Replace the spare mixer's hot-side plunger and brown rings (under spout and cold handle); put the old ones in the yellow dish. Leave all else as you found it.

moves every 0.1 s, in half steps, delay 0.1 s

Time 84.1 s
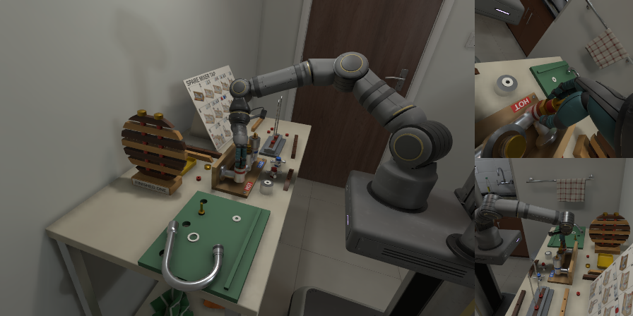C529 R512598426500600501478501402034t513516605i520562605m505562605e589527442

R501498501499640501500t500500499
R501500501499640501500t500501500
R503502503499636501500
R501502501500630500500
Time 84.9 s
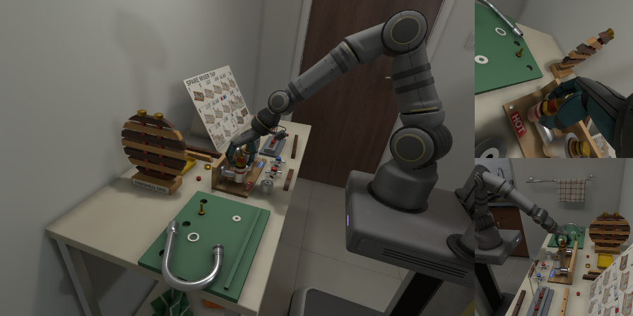C529 R513599426502600500400502501034t513516604i520563605m506562605e599504419

R499494501500558503500e481488414
R499496501501554501500
R499498501501556501500
R499496501500560500500e478506409
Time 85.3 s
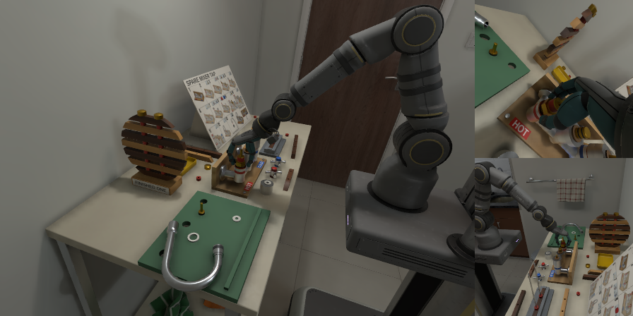C529 R513599426501600500406501533034t513516604i520563605m506563605e596501404

R497496503501564501500e478512415
R497494503501568501500
R497496503503580500500
R497496503503600500500
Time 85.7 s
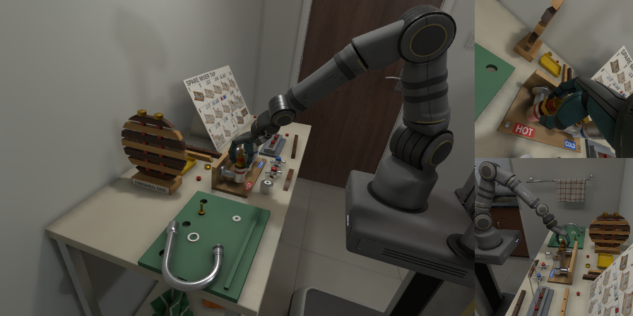C529 R513599426501600499423501564034t513516604i520563605m506563605e592502391

R497496503503620500500
R499496501501632501500
R499498499501636501500
R500502497501638501500
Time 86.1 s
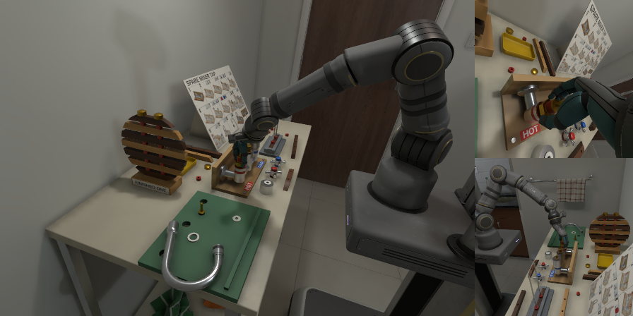C529 R513598426500600499489501599034t513516604i520563605m506563605e582512375

R501502499500638500500
R501502499500638500500
R503502500499616499500
R503502500500576497500
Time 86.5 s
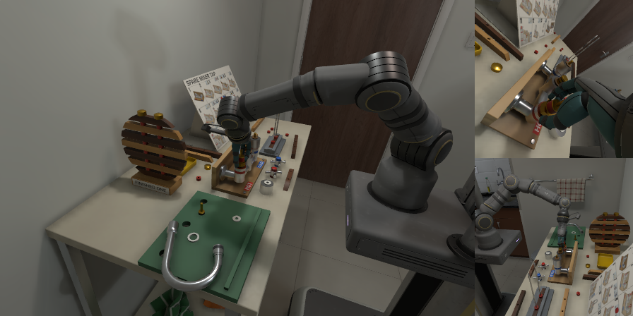C529 R512598426499600500560501580034t513516604i520563605m506563605e568526376

R503500500
hold
hold
hold
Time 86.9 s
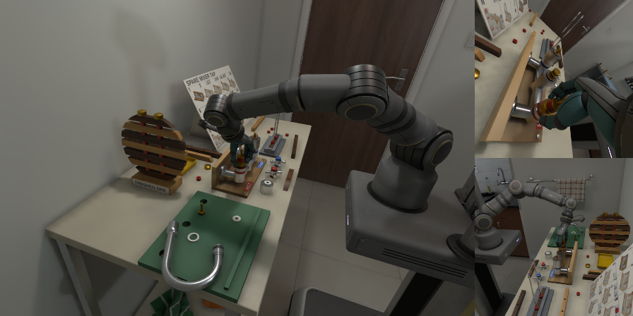C529 R513598426500600500572500569034t513516604i520563605m506562605e566529378

Rt500502500i500498500m500498500
Rt500505500i500495500m500495500
Rm500495500
Rt500505500i500495500m500495500
Rt500499500i500495500m500499500
Rt500503499i499499500m500498499
Rt501514496i499495498m499493497
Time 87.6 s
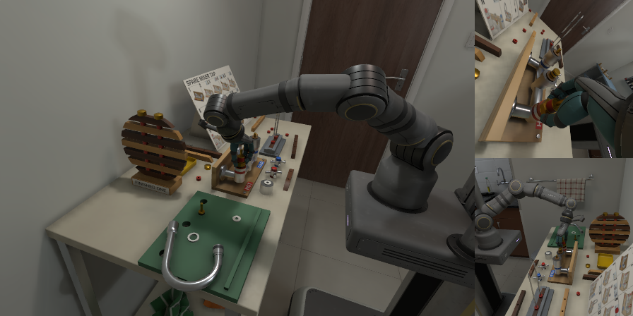C529 R513598426500600500572500569027t513519605i520557606m506558605e566529378

Rt502521494i499492497m499491496
R499500501500496500500
R500498503500462500500i499491498
R500498503500420500500m500492498
